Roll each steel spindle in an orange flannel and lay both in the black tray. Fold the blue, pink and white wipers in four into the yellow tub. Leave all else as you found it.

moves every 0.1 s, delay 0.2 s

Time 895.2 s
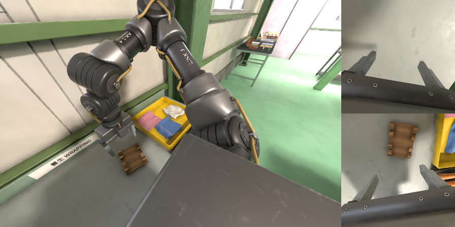C542 R452599318500600501556499583098e489503360 L360621189500600499574499432100e379530136 E442542

hold
hold
hold
hold
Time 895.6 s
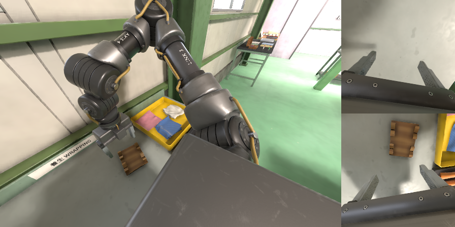C542 R452599316500600500557500582098e488503359 L360621189500600499574499432100e379530136 E442542

hold
hold
hold
hold
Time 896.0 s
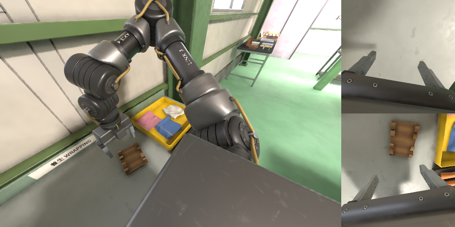C542 R452599317500600500557500582098e488503359 L360621189500600499574499432100e379530136 E442542

hold
hold
